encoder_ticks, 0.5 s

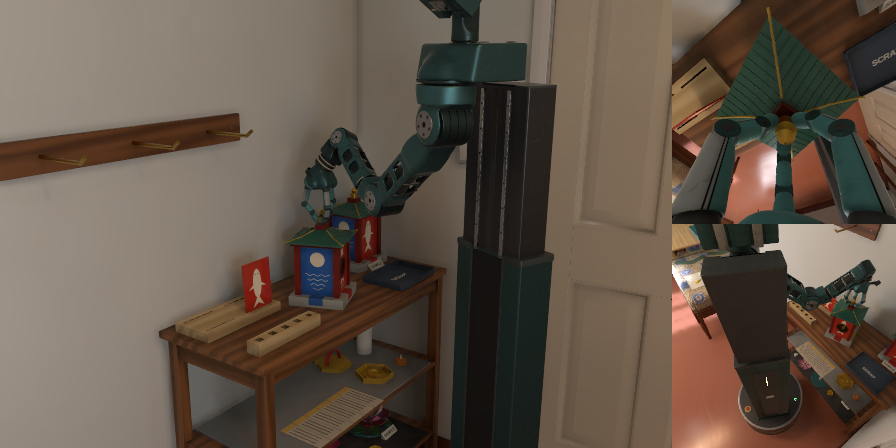R joints 92 43 83 32 -99 138, 114 -533 259, -1 0 -100, -79 61 1, 18, tips 0 -16 151, 17 10 151, -15 9 150. Torso joints 738. Base. Camera 1048 1234 782, -47 -84 -26, -87 49 -1
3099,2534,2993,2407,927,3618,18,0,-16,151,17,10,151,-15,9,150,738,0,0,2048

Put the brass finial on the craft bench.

3116,2605,2853,2541,789,3318,3,0,2,141,-6,-4,135,5,-3,138,738,0,0,2048
